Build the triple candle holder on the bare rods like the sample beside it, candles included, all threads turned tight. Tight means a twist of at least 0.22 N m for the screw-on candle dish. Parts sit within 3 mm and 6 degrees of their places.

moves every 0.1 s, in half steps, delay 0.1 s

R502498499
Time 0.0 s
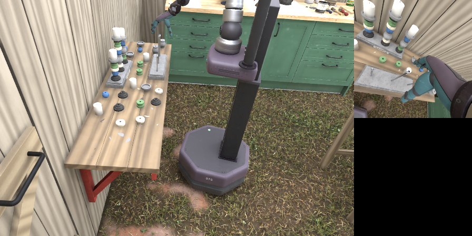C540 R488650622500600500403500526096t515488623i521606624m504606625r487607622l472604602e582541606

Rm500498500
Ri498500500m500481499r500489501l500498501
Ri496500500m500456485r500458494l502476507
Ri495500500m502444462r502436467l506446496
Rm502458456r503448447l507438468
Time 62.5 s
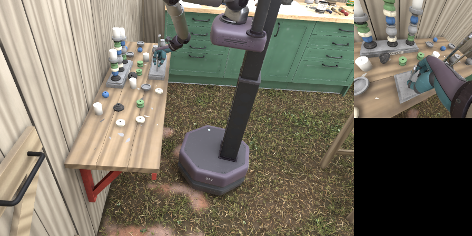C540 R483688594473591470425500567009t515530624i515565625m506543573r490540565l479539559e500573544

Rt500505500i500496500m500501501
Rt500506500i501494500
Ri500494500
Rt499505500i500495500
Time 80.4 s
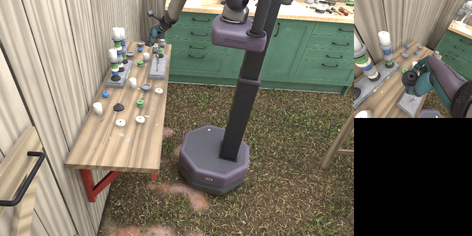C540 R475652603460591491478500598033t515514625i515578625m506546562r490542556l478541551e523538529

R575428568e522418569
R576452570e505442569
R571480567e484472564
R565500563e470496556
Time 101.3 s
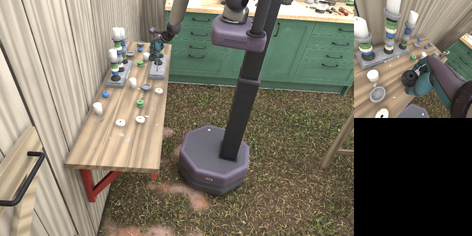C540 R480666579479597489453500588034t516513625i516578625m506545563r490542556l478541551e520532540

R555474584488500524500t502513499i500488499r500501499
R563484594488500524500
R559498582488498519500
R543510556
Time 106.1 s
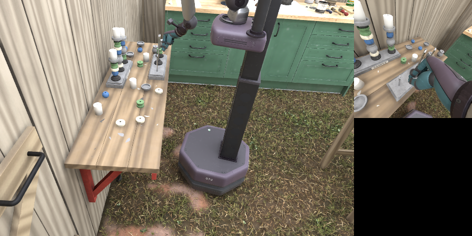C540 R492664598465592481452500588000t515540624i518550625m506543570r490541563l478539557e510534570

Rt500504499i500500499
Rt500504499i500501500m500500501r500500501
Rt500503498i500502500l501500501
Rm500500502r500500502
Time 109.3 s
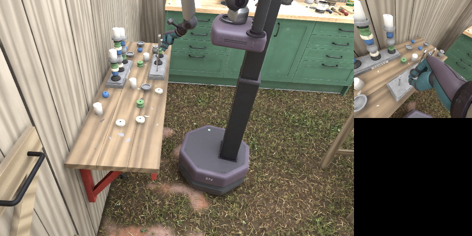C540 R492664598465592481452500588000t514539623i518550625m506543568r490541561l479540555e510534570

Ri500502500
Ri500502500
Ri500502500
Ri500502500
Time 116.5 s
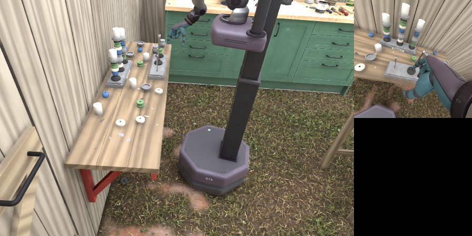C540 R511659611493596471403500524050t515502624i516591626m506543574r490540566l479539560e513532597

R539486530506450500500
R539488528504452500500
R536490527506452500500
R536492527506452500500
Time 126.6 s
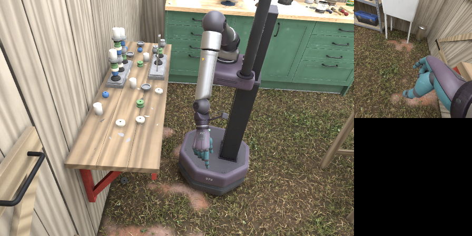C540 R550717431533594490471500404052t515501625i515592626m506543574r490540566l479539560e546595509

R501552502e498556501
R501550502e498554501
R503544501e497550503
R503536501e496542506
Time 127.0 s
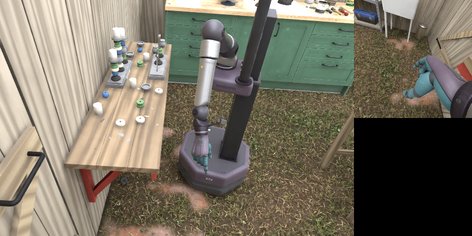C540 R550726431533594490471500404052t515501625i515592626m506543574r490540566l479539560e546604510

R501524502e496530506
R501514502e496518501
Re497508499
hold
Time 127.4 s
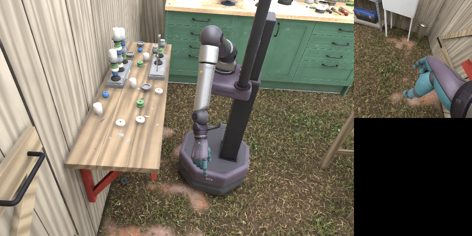C540 R551730431533594490471500404052t515501625i515592626m506543574r490540566l479539560e546608510

R501500502
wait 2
R501500502
R501506502e499510498
R501514502e499518498
R501524502e500528500
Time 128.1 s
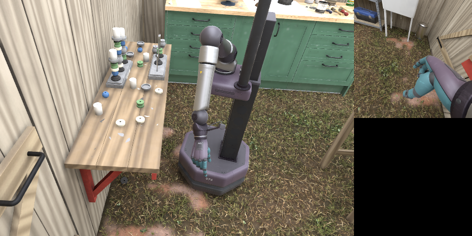C540 R550731431533594490471500404052t515501625i515592626m506543574r490540566l479539560e546609510

R501534502e498538501
R503544501e498548501
R503554501e499556498
R501562502e500562494
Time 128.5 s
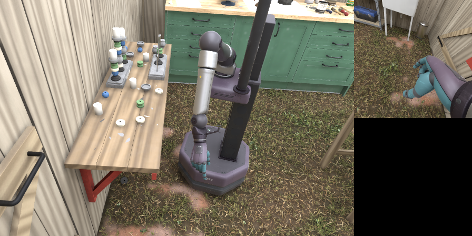C540 R551738431533594490471500404052t515501625i515592626m506543574r490540566l479539560e546616510

R501564502e501562491
R501556502e500556496
R503554501e501556497
R501550502e500554500
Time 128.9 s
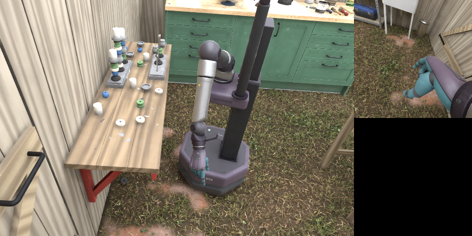C540 R551749431533594490471500404052t515501625i515592626m506543574r490540566l479539560e546626509

R501552502e499556498
R501550502e498552501
R501552502e497554499
R503550501e497554499
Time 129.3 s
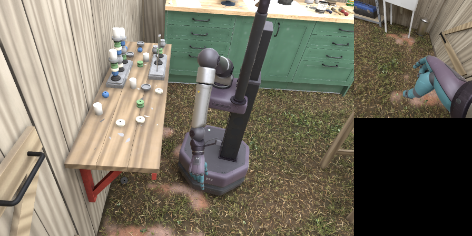C540 R551757431533594490471500404052t515501625i515592626m506543574r490540566l479539560e546633509

R501548502e498552501
R501550502e500554500
R501552502e499556498
R501552502e499556498
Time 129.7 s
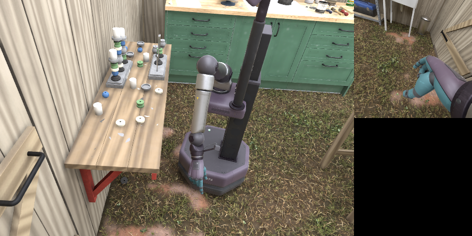C540 R551767431533594490471500404052t515501625i515592626m506543574r490540566l479539560e546644509

R503550501e498554501
R501550502e498554501
R501552502e497556499
R500550500e497554499
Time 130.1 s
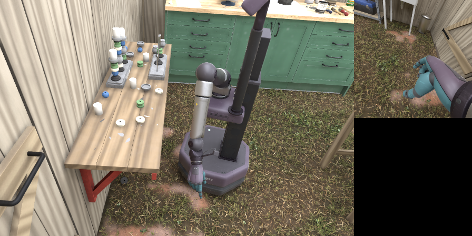C540 R551775431533594490471500404052t515501625i515592626m506543574r490540566l479539560e546651509

R500550500e499554498
R500548500e500552500
R501550502e500554500
R503550501e498554501
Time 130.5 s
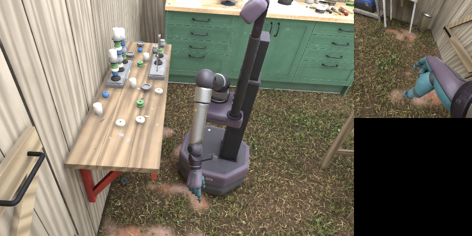C540 R550785431533594490471500404052t515501625i515592626m506543574r490540566l479539560e546662509

R503554501e497556499
R501552502e499554498
R501550502e499552498
R501546502e500550500
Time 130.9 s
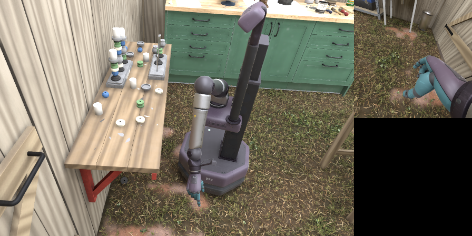C540 R551793431533594490471500404052t515501625i515592626m506543574r490540566l479539560e546669509

R501542502e497548503
R500536500e495544508
R500526500e496532506
Re497520503
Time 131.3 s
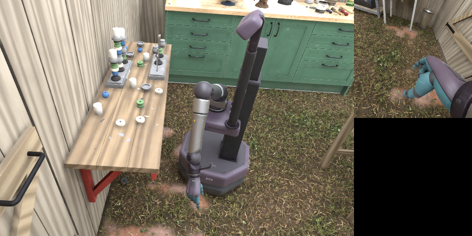C540 R551801431533594490471500404052t515501625i515592626m506543574r490540566l479539560e546679510

hold
hold
hold
R501502502
R501506502
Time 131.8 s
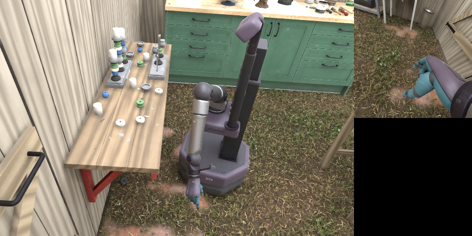C540 R551801431533594490471500404052t515501625i515592626m506543574r490540566l479539560e546679510

R501514502e499516498
R501524502e497526499
R501534502e498538501
R501542502e498546501
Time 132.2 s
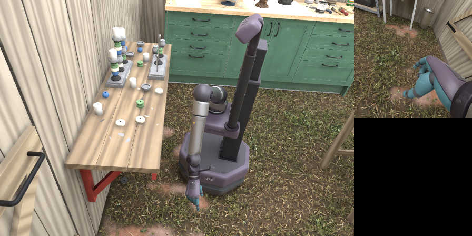C540 R551805431533594490471500404052t515501625i515592626m506543574r490540566l479539560e546683510

R500552500e499554498
R502560499e502560493
R500560500e502560493
R501556502e500556496
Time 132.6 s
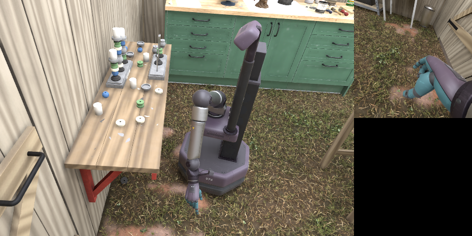C540 R551815431533594490471500404052t515501625i515592626m506543574r490540566l479539560e546692509

R501550502e499554498
R503550501e500552500
R502550499e500554500
R500552500e500556500
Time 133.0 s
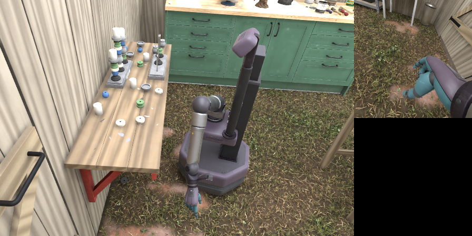C540 R551824431533594490471500404052t515501625i515592626m506543574r490540566l479539560e546701509

R500554500e498556501
R501556502e499558498
R501552502e497556499
R501548502e498552501
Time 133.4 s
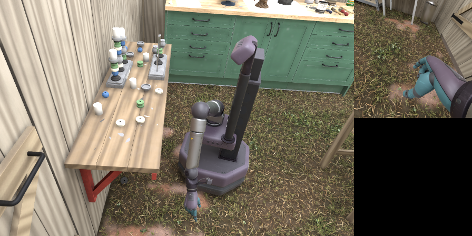C540 R551833431533594490471500404052t515501625i515592626m506543574r490540566l479539560e546709509

R500550500e500554500
R500554500e499556498
R500552500e499556498
R501552502e499554498
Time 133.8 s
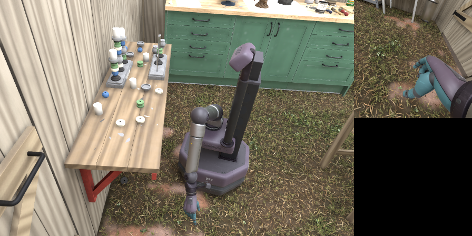C540 R551842431533594490471500404052t515501625i515592626m506543574r490540566l479539560e546718509

R500548500e500552500
R501550502e500554500
R500554500e499556498
R501550502e498554501
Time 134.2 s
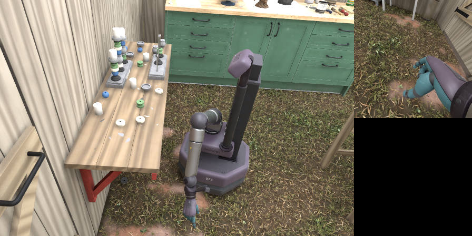C540 R551852431533594490471500404052t515501625i515592626m506543574r490540566l479539560e546729509

R500552500e498554501
R500550500e498554501
R500552500e499556498
R501552502e499554498
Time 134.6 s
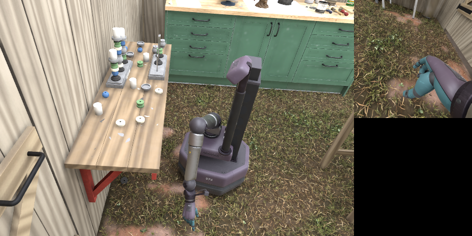C540 R551860431533594490471500404052t515501625i515592626m506543574r490540566l479539560e546736509

R501548502e500552500
R501546502e499550503
R500542500e498548505
R500536500e496542506
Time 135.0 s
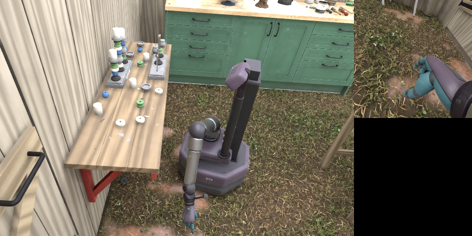C540 R551868432533594490471500404052t515501625i515592626m506543574r490540566l479539560e546745510

R502526499e497532503
R500514500e496518501
Re498508501
hold
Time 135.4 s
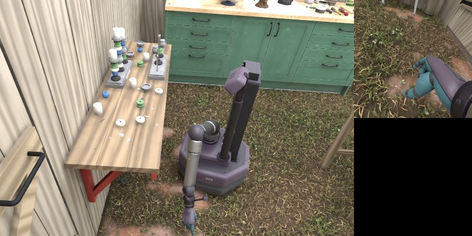C540 R551873431533594490471500404052t515501625i515592626m506543574r490540566l479539560e546751510

hold
hold
R484502508500502500500
R464502518501504502500
R430506531503506501500e465502520
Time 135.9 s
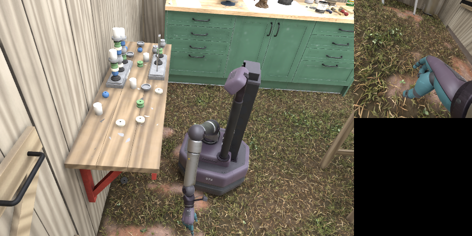C540 R549873432533594490470500405052t515501625i515592626m506543574r490540566l479539560e544751511

R407506542501508502500e454504526
R386508550501512502500
R380510555501514502500
R376510556501514502500
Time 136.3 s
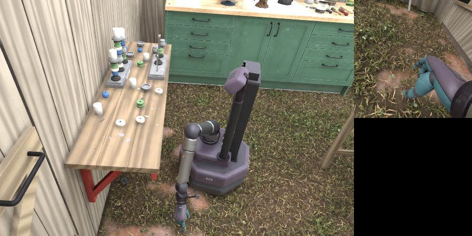C540 R533874439531594489465500406052t515501625i515592626m506543574r490540566l479539560e536751516

R376510556501514502500
R376510556501512504500e457514527
R375508554501512504500e464516522
R373508555501512504500
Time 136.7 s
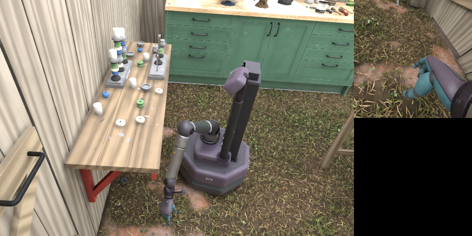C540 R511876448529595487458500409052t515501625i515592626m506543574r490540566l479539560e528753522

R374508557501514502500
R377510560501514502500
R381510565501514502500
R386510571501514504500
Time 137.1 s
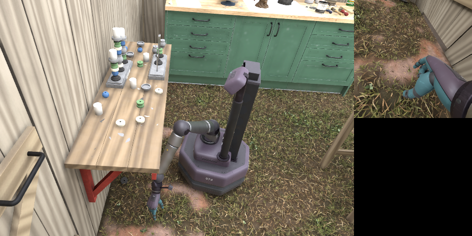C540 R492877457527595485452500412052t515501625i515592626m506543574r490540566l479539560e523756525

R391510580501514504500
R399512588501514504500
R405514598501514502500
R411512604501516502500
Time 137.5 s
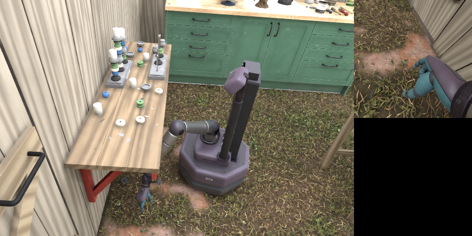C540 R471880472524596484444500417052t515501625i515592626m506543574r490540566l479539560e515760532

R418512610501516502500
R423514613501514502500
R426514614501514502500
R426514614501514502500
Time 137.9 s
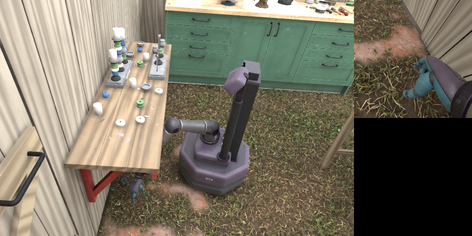C540 R457883491522596482437500423052t515501625i515592626m506543574r490540566l479539560e509763540

R428514613503514501500
R426514614503514501500
R426512614501514502500
R428512613501516502500
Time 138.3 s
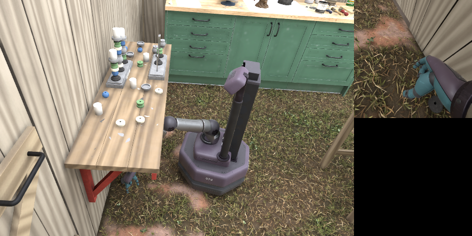C540 R445885508520596482431500428052t515501625i515592626m506543574r490540566l479539560e505766546

R431512605501514502500
R438516590501512502500
R445520570
R455524549501504502500e481546529
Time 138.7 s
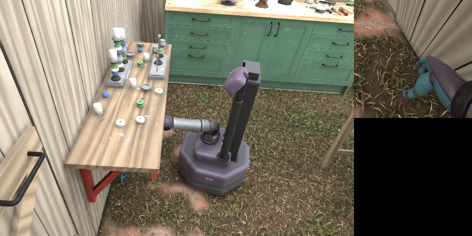C540 R433887526518596480425500434052t515501625i515592626m506543574r490540566l479539560e500772554

R463524533e483546524
R477516517
R488508509
hold
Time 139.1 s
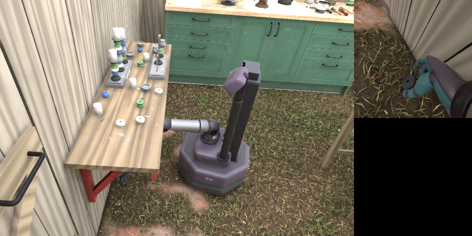C540 R426892533517597480424500435052t515501625i515592626m506543574r490540566l479539560e497780559

hold
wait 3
R499496498
R499496496
hold
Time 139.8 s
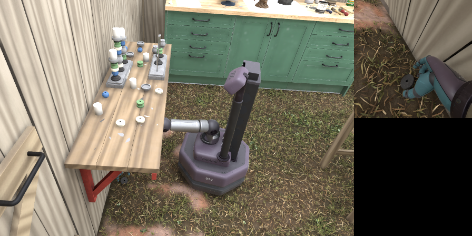C540 R426892534517597481424500435052t515501625i515592626m506543574r490540566l479539560e497780559

hold
hold
R501508502t500499500i500501500
R501520504t500503500i500498500m500500499l500500499
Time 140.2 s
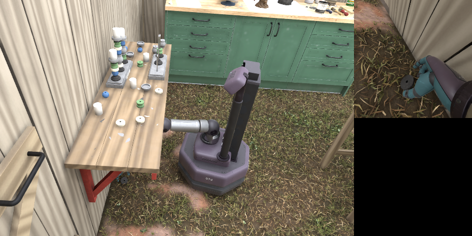C540 R425892533517597481424500435052t515501625i515593626m506543574r490540566l479539560e497781558

R501534504t500501500i500499500m500501500l500499500
R501540502t500503500i500498500m500500499l500500499
R500538500t500503500i500498500m500500501l501500500
R500532500
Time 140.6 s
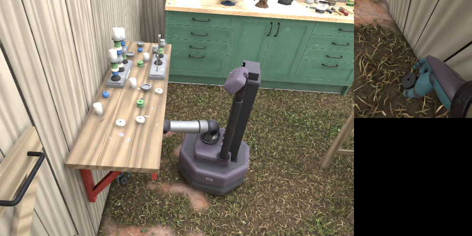C540 R425898534517597481424500435050t515503625i515591626m506544574r490540566l479539559e497784559

R501520502t500503500i500498500
Rt500503500i500498500
Rt500503500
R500498500t500503500i500498500m500500499
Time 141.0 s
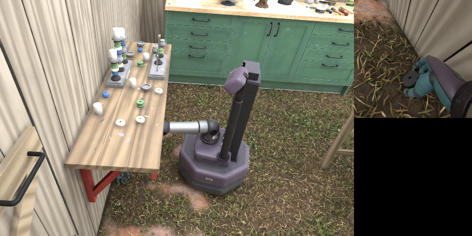C540 R425901534517597480424500435043t515508625i515588626m506544574r490540566l479539559e496788559

Rt500503500i500498500
Rt500503500i500498500
Rt500503500i500497500
hold
Rt500503500i500498500
Ri500497500
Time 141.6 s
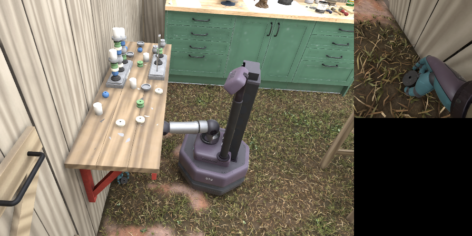C540 R425901534517597481424500435038t515511625i515585626m506543574r490540566l479539559e496788559

Rt500503500
Rt500503500i500497500
Ri500496500
Rt500499500i500501500
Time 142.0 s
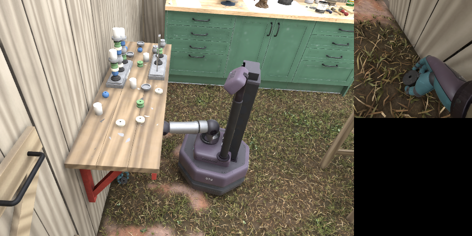C540 R425901534517597481424500435034t515514625i515582626m506543574r490540566l479539559e496788559

Rt501503499i501497499
Rt501508499i501492499m500500497r500500497l500500498
Rt501511499i501489499
Rt500510499m500500497r500500497l500500497
Rt500512499i501488499m500500497r500500497
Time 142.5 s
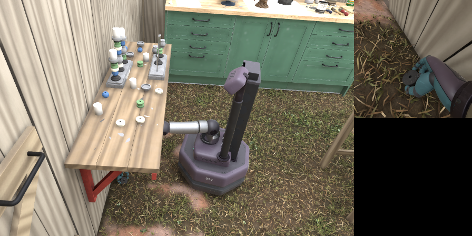C540 R425901534517597481424500435032t515515624i515581625m506544571r490540563l479539557e496788559

R502496499m500500497r500500497l501500498
R504484499t501512499m500500497r500500497l501501498
R509470496m500500497r500500497l501501498
R513458495m500500497l500500498
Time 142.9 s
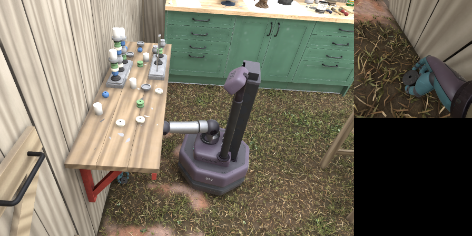C540 R426899533517597480424500435032t515515624i515580625m506544567r490540560l479540554e496786559

R517454494m500500497r500501497l500500498
R521454488500498500500
R526458477m500501498l500501498
R535466457500494500500
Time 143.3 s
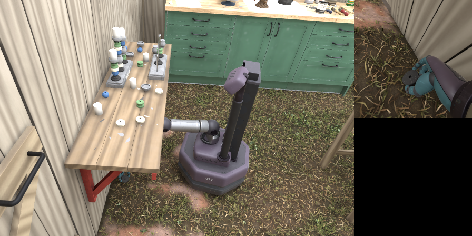C540 R429893532517597481424500435032t515515625i515580625m506544565r490541557l479540553e498780558

R544476436500492500500m500501498r499501499
R556484417500490500500
R562488406500488500500e521468460
R568488397499486498500r500502499l500501499e523470459
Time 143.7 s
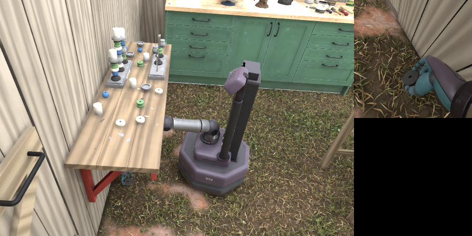C540 R438889519518597482428500431033t515515625i515580625m506545562r490541556l478541551e502771551

R568488397500486500500
R569488395500488500500
R568490397500488500500
R568490397500488500500
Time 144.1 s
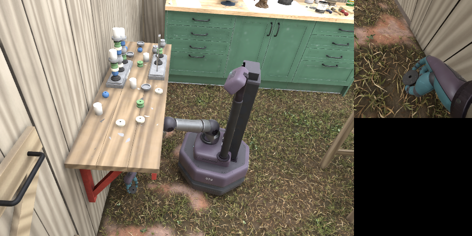C540 R450887501519597483433500425033t515515625i515580625m506545562r490543556l478542551e506767544

R568488397500488500500
R570490396500488500500
R568488397500488500500
R570488398500486500500
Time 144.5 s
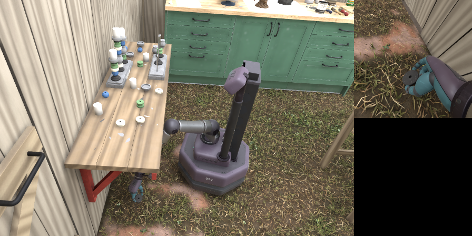C540 R462886483520597485439500421033t515515625i515580625m506545562r490543556l478542551e511764535

R572488402500486500500
R580488407500486500500
R587486413500488500500
R597484424498488501500
